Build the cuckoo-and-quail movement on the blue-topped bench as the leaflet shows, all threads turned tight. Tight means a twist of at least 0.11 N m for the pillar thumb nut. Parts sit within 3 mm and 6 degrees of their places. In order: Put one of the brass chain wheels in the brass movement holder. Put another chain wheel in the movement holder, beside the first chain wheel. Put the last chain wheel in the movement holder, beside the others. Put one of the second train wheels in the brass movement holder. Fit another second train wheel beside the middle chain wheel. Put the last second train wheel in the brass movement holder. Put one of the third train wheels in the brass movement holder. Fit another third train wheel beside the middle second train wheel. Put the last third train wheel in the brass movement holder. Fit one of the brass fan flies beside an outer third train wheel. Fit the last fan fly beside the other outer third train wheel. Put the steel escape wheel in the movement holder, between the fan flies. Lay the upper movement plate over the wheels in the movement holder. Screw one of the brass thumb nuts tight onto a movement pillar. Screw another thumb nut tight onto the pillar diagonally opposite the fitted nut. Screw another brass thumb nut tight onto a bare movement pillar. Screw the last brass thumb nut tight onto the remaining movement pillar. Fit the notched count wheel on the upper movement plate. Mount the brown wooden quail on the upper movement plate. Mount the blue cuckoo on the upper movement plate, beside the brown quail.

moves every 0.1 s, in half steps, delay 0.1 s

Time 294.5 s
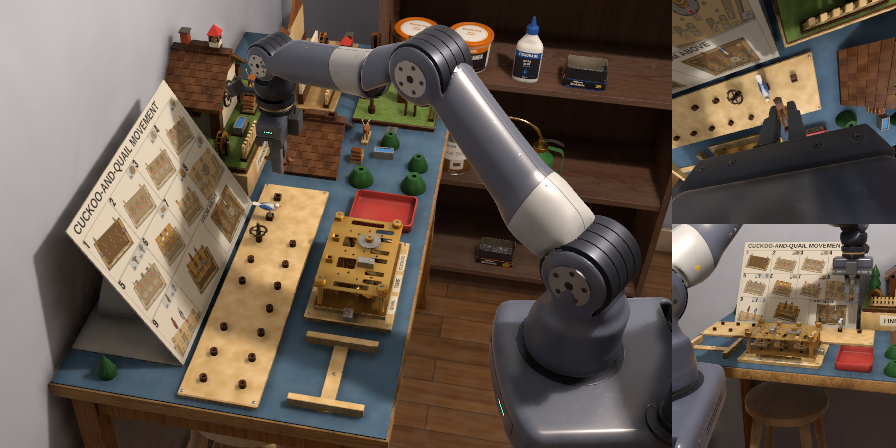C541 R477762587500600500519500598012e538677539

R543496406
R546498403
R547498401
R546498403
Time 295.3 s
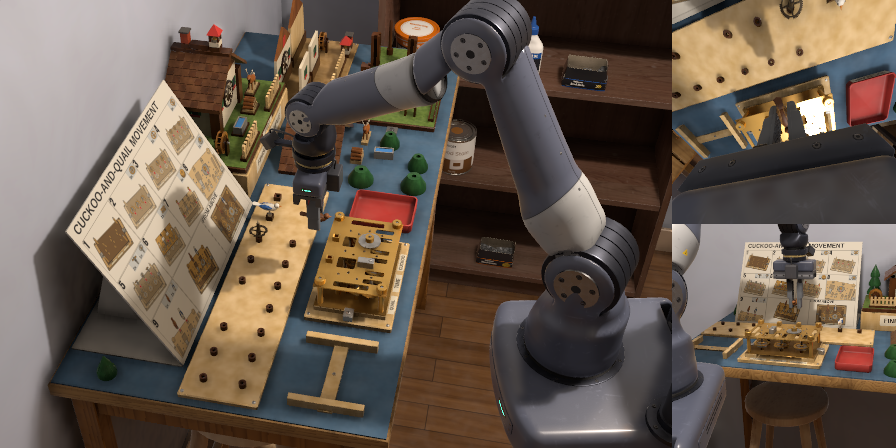C541 R495762546500600500520500598012e552653515

R523506453
R511514478
R505518491
R502512499
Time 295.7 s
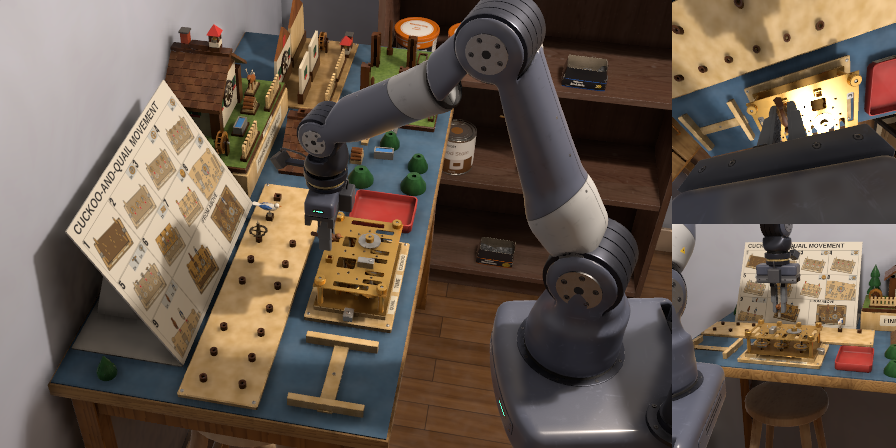C541 R500764538500600500520500598012e556649510

R500504500
hold
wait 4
R501500502
hold
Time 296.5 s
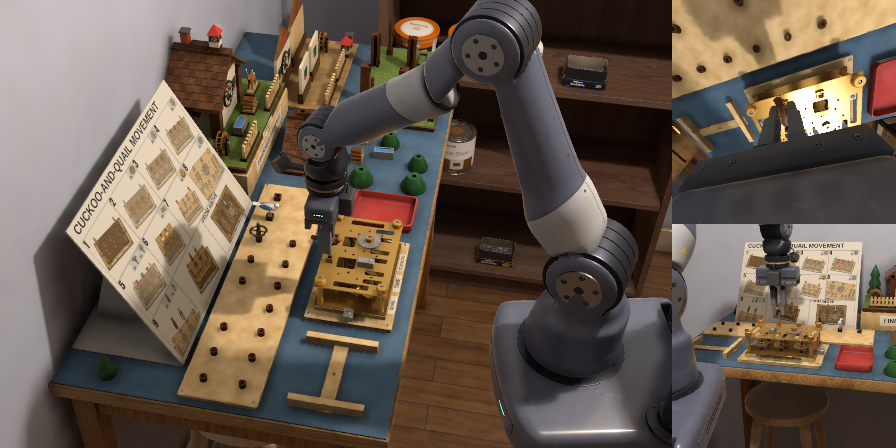C541 R499766538500600500520500598012e555650511

hold
hold
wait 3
R500504500
R501510498
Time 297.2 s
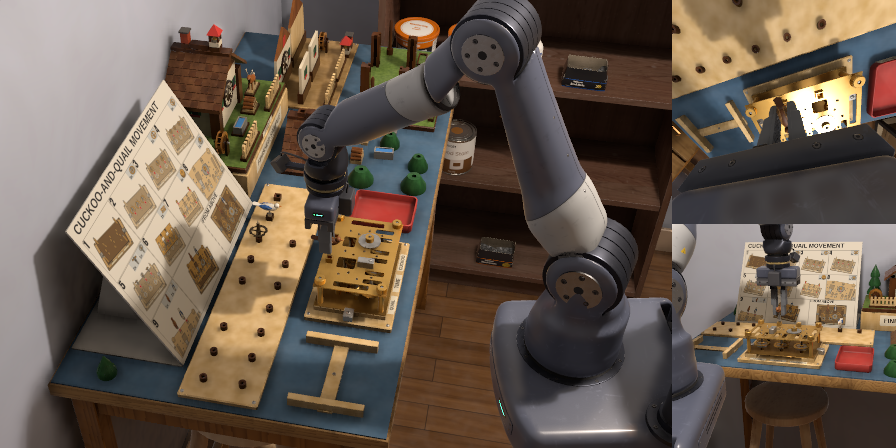C541 R499766538500600500520500598012e555650511

R501512498
R502510499
R502506501
hold
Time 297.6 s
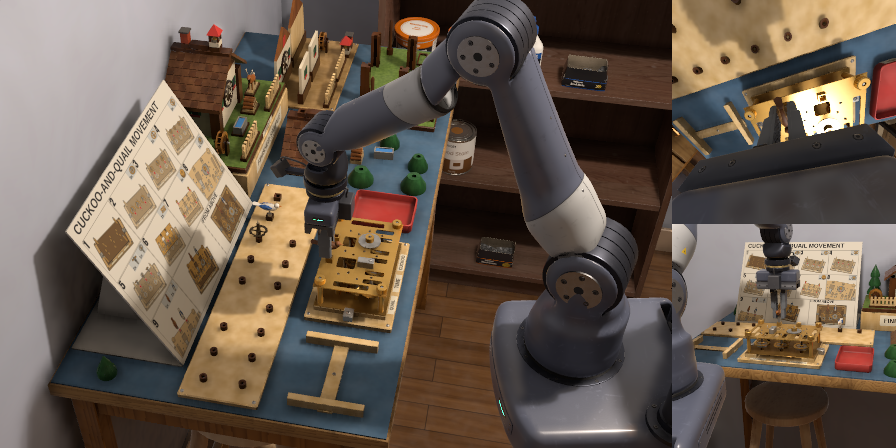C541 R499768538500600500520500598012e553651511

hold
hold
R500504500
R500508500
R500506500
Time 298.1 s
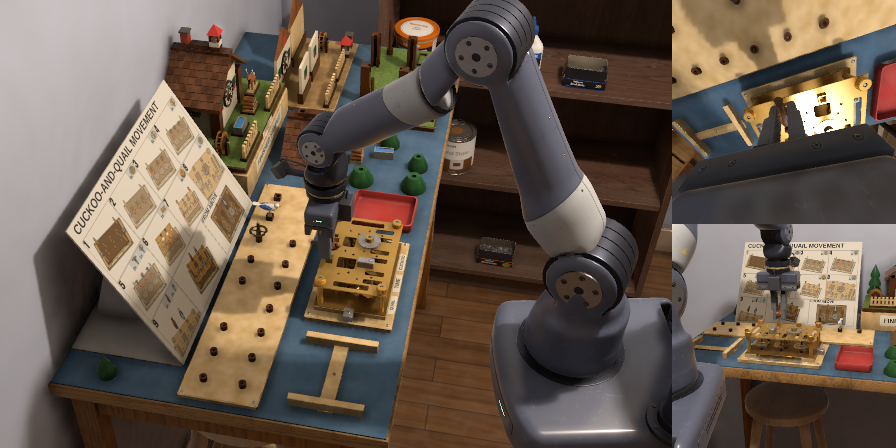C541 R499769538500600500520500598012e553651512

R502504499
hold
hold
hold
R500500500500500500514
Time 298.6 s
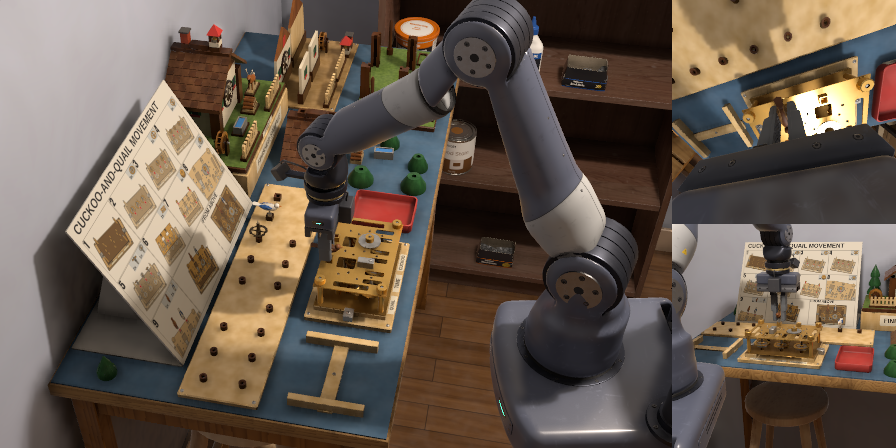C541 R499770538500600500520500598012e552651512

hold
hold
hold
R502492501
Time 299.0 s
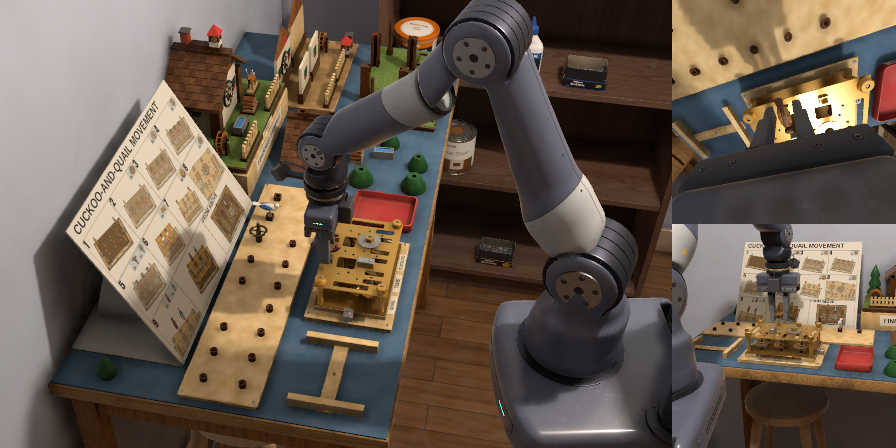C541 R499770538500600500520500598026e552652512

R502480501
R499466504
R492454512
R481460530
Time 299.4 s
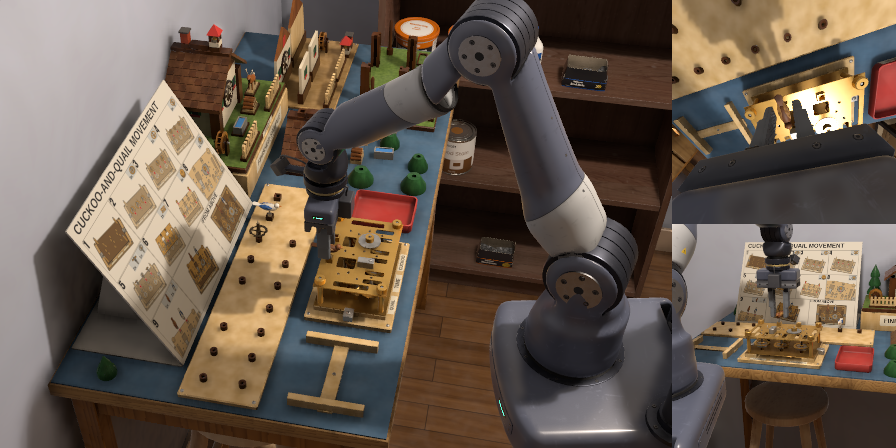C541 R499766538500600500520500598026e554650511

R465480554
R453498573
R444502588
R441502591
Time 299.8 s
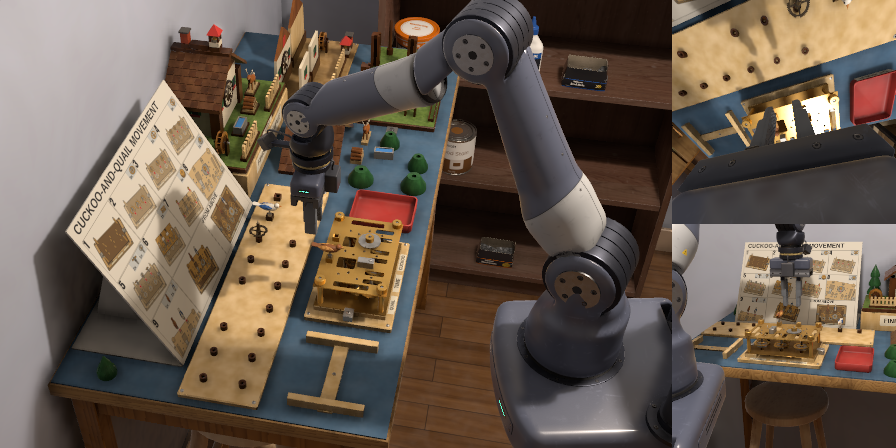C541 R492761548500600500520500598026e551653516

R441504591
R442504589
R441504591
R450506577
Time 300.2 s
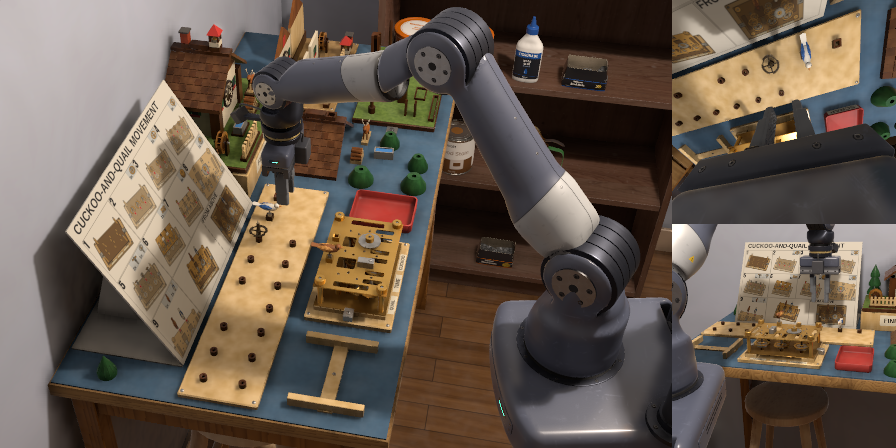C541 R479761568501600499519500598026e541665527

R463514560
R477528535
R491548516
R499554504
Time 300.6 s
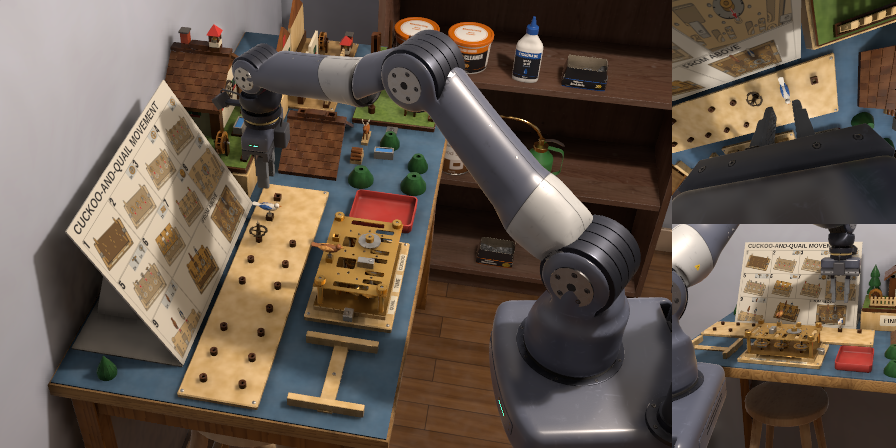C541 R470765582501600499519500598026e534678536

R502548499
R501530498
R501514498
hold
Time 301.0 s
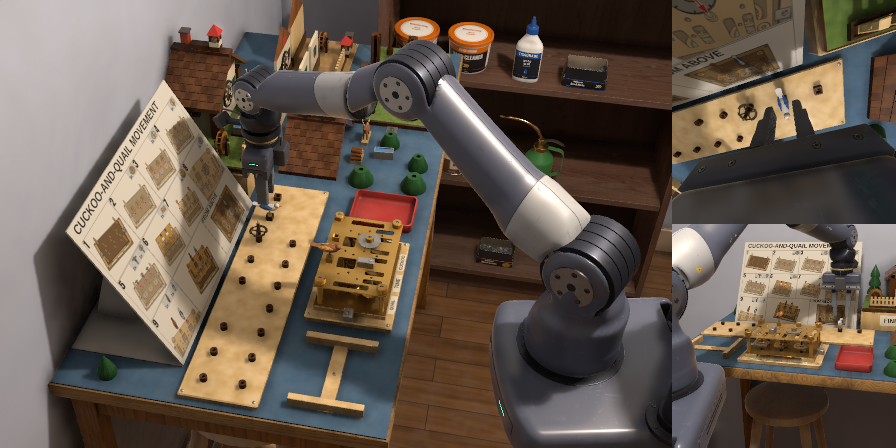C541 R470775582500600500519500598026e532683537

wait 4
R502498499
hold
hold
R502506499
R502516499
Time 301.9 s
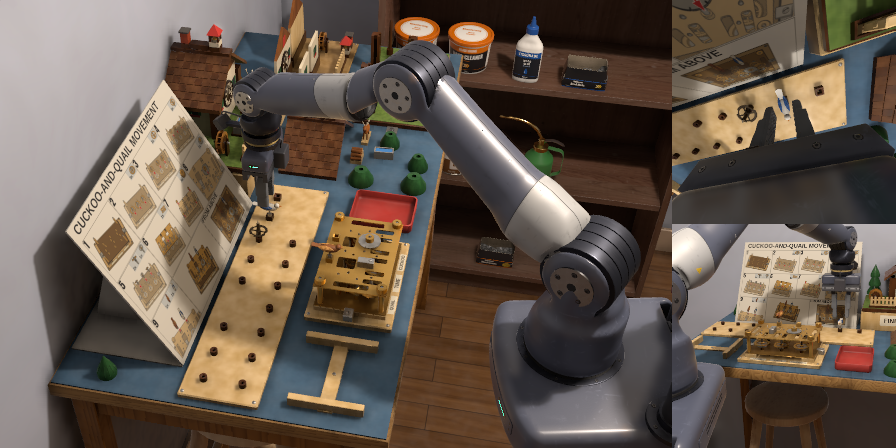C541 R470776582500600500519500598026e532683537

R502526499
R502528499
R502524499
R501518498
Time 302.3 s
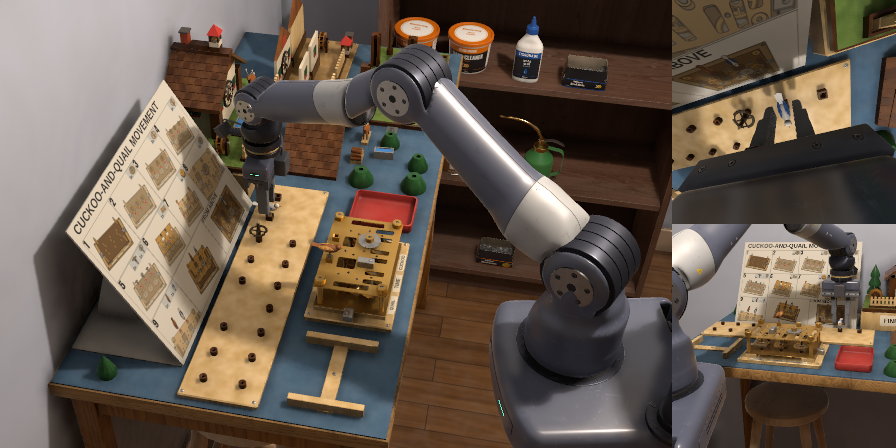C541 R470781582500600500519500598026e531685538

R501508498
R502502501
R502500501
hold
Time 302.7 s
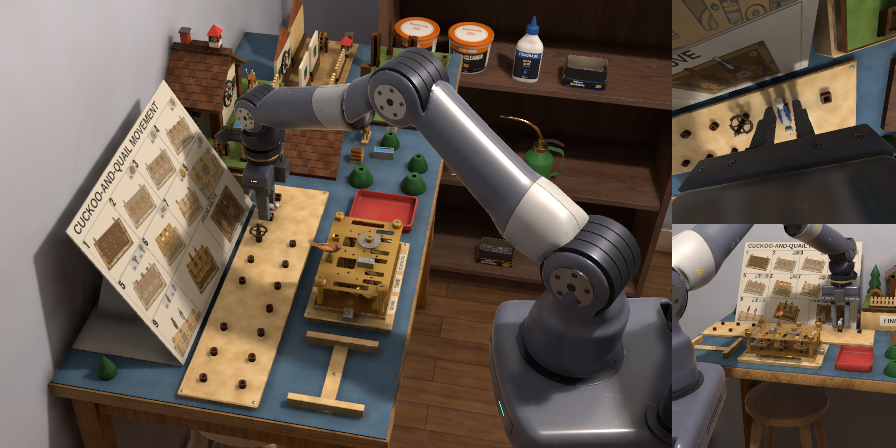C541 R470784582500600500519500598026e530686538

hold
R502498499500500500474
hold
hold
hold
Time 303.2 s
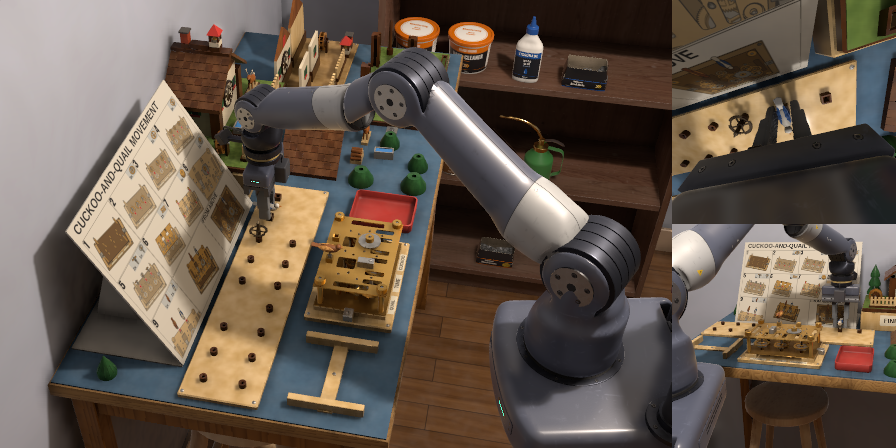C541 R470784582500600500519500598016e530687538

hold
hold
R501496498
R501484498
R500468500
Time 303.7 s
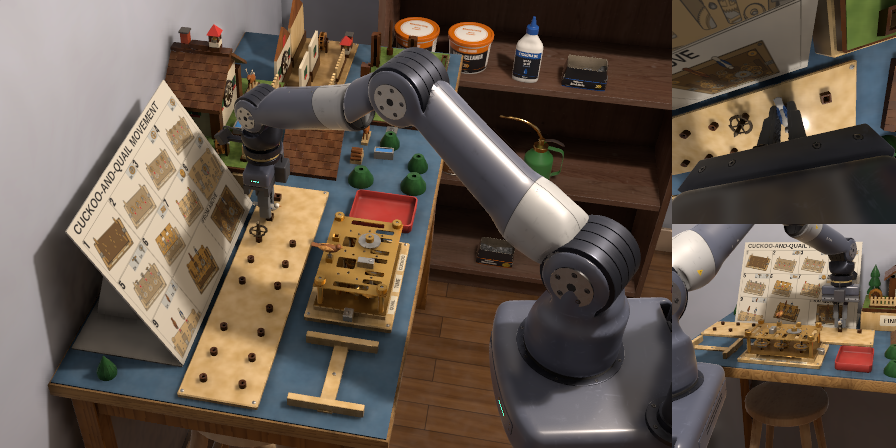C541 R470784582500600500519500598012e530686538

R502442501
R504422499
R511418491
R521428479
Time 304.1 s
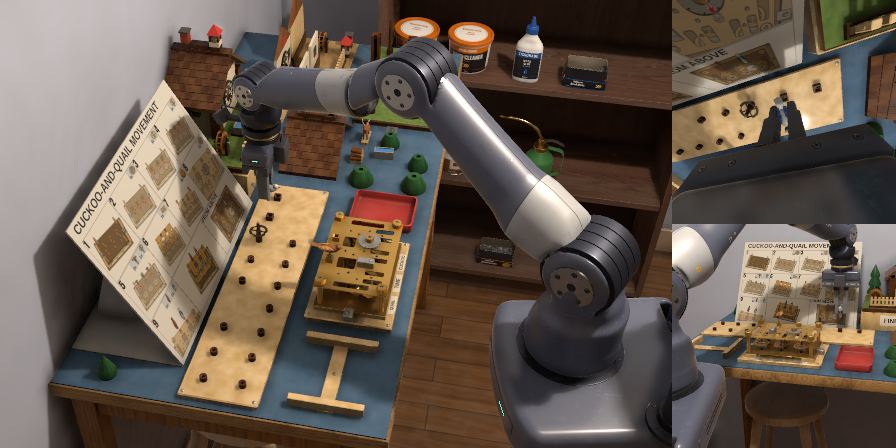C541 R470773582500600500519500598012e533681537

R541454460
R559478445
R570490433
R576496427
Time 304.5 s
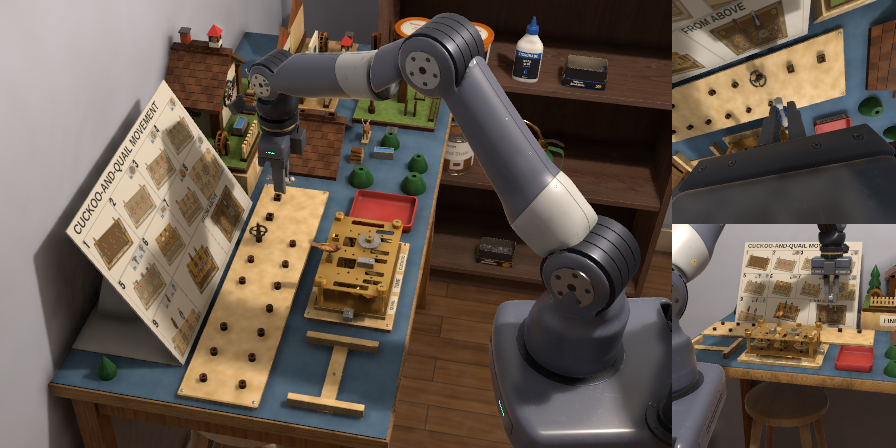C541 R480762572500600500519500598012e540668530

R579498426
R576498429
R567500437
R552502451
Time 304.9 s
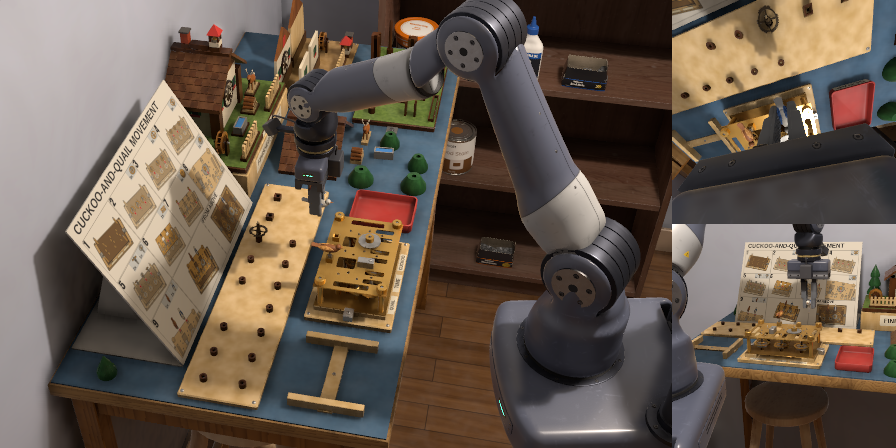C541 R495762558500600500520500598012e551655520

R531510472
R514518488
R505516497
R500508500
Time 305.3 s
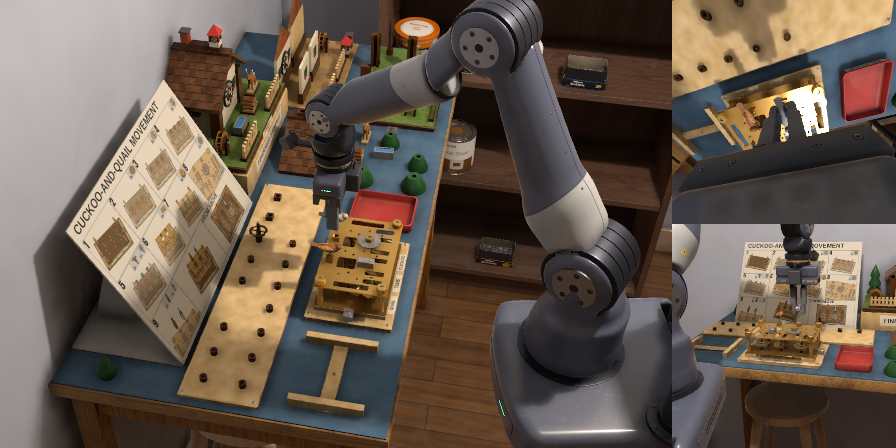C541 R502765551500600500520500598012e556651517

R500502500
hold
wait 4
R500504500
R500510500
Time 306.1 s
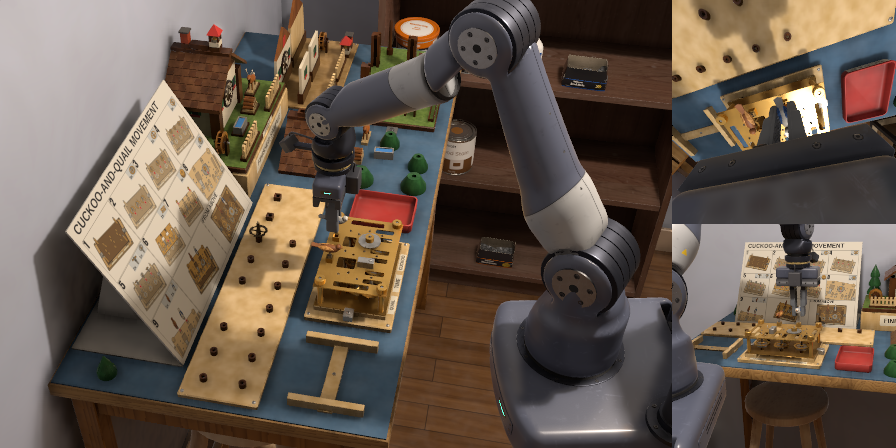C541 R502765551500600500520500598012e555652517

R500512500
R502510499
R502506499
hold
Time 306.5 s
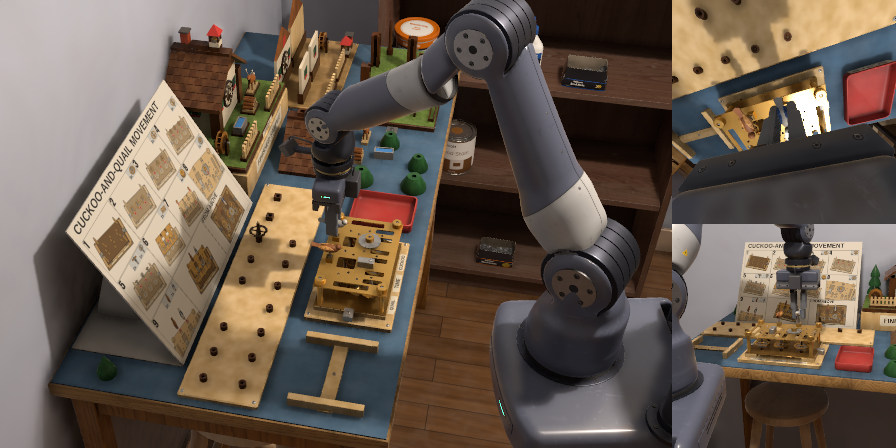C541 R502768551500600500520500598012e554653518

hold
hold
R500504500
R500508500
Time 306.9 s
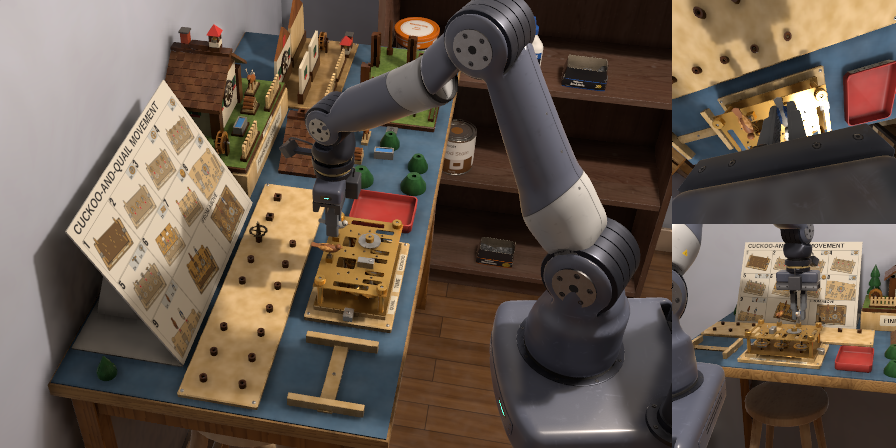C541 R502768551500600500520500598012e554653518

R502506501
R502504499
hold
hold
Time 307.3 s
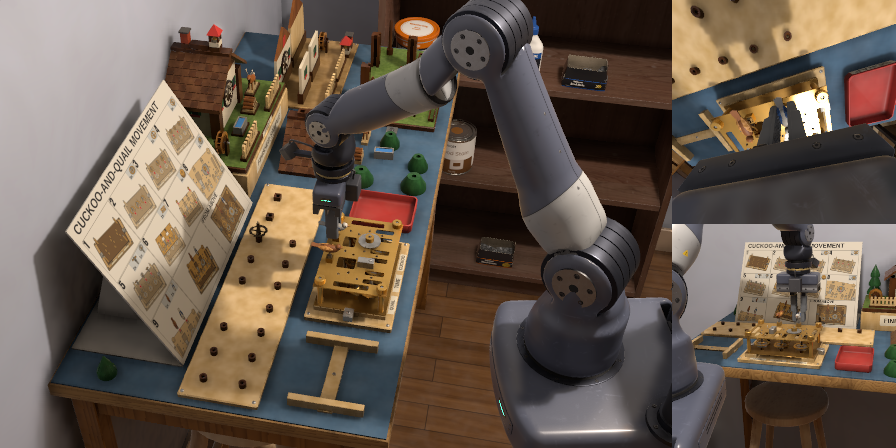C541 R502770551500600500520500598012e553653518

hold
hold
hold
R500502500
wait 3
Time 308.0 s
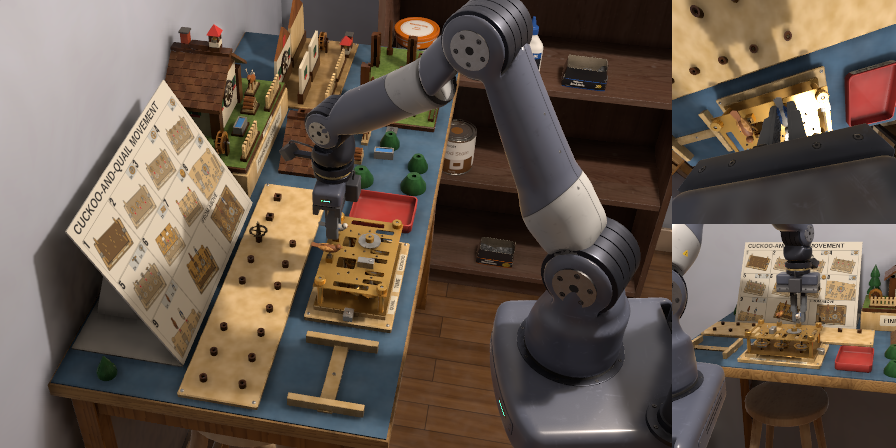C541 R502770551501600500520500598012e553653518

R500502500499500502528
hold
hold
hold
hold
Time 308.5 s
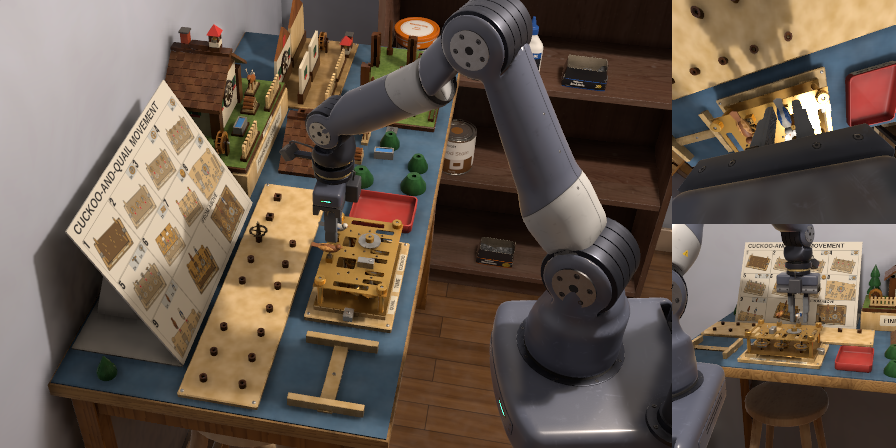C541 R502770551500600500520500598030e553653519

hold
R502492501
R502482499
R502462499
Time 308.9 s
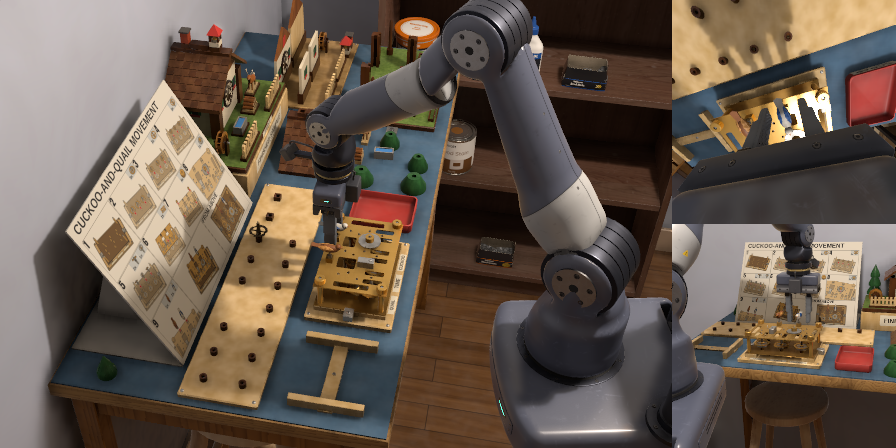C541 R502770551500600500520500598040e553653518

R502438501
R504424499
R509422498
R511436497
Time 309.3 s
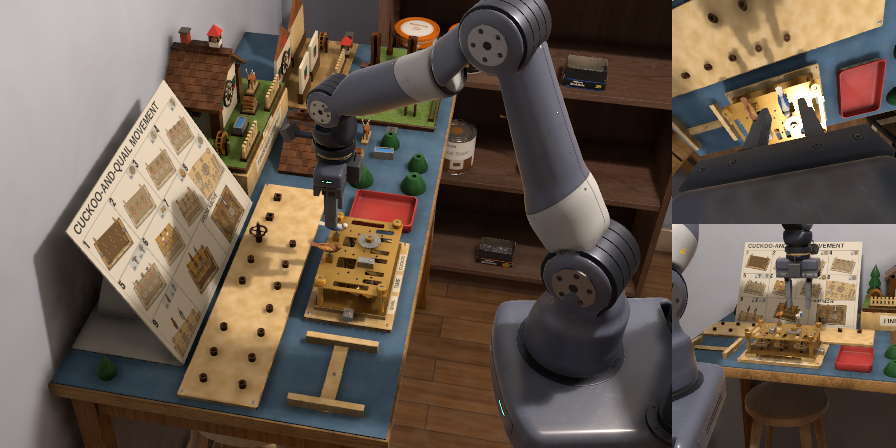C541 R502758551500600500520500598040e559649515

R511454499
R506474500
R502488501
R502496501
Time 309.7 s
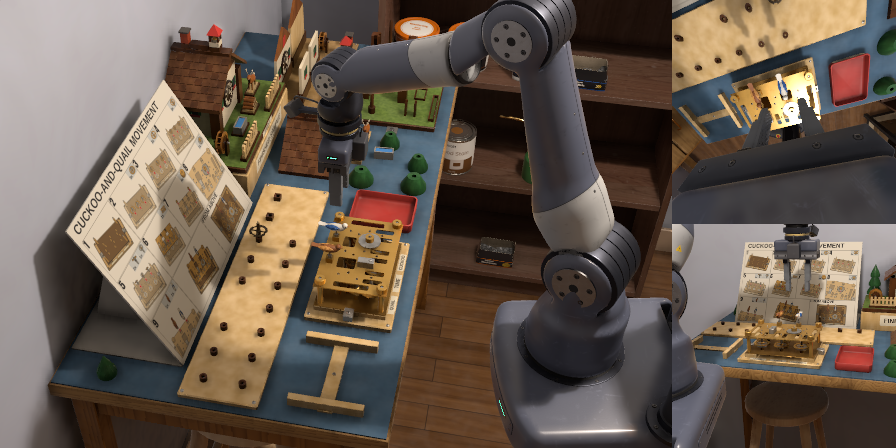C541 R504748551500600500520500598040e565646511

hold
hold
hold
hold
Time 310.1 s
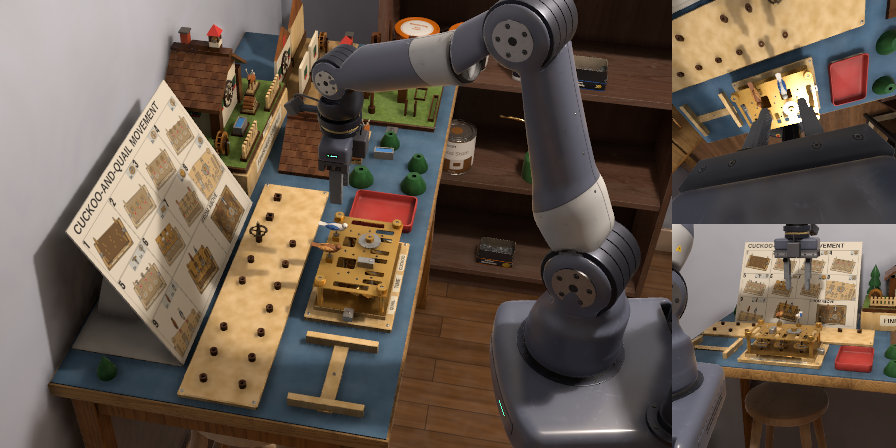C541 R504747551500600500520500598040e565646511

hold
hold
hold
hold
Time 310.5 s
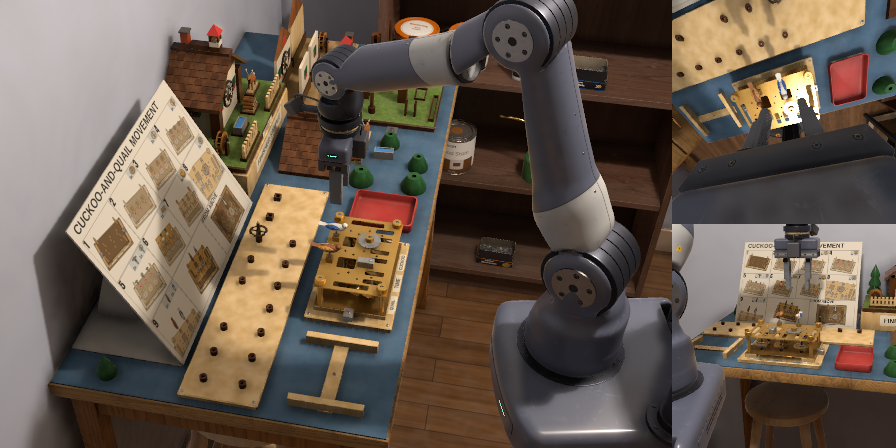C541 R504747551500600500520500598040e565646511

done
